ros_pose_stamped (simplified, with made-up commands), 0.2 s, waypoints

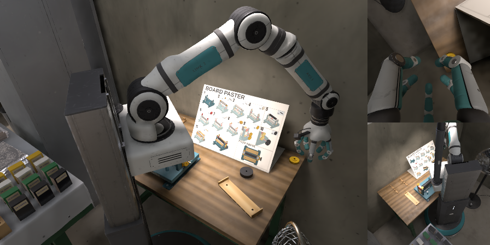R 667 -60 108, 0 -1 -100, 73 68 -1, 59, tips 0 -41 147, 33 -11 147, 21 29 147, -21 29 147, -33 -11 146. Base. Camera 1 -697 841, 19 81 -56, 95 -29 -9
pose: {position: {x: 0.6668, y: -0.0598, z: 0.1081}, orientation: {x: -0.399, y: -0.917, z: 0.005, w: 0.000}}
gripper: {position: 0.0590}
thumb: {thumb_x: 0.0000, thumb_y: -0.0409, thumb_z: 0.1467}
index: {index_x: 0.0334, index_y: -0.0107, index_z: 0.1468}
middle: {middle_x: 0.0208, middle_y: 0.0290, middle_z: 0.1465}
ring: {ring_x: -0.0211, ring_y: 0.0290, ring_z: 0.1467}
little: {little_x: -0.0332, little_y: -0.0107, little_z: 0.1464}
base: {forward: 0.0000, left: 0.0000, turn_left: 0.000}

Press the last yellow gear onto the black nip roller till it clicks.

pose: {position: {x: 0.6604, y: 0.0049, z: 0.0781}, orientation: {x: -0.396, y: -0.918, z: 0.001, w: -0.002}}
gripper: {position: 0.0507}
thumb: {thumb_x: 0.0000, thumb_y: -0.0345, thumb_z: 0.1469}
index: {index_x: 0.0312, index_y: -0.0104, index_z: 0.1469}
middle: {middle_x: 0.0198, middle_y: 0.0269, middle_z: 0.1466}
ring: {ring_x: -0.0193, ring_y: 0.0267, ring_z: 0.1467}
little: {little_x: -0.0313, little_y: -0.0104, little_z: 0.1464}
base: {forward: -0.0001, left: 0.0001, turn_left: 0.000}
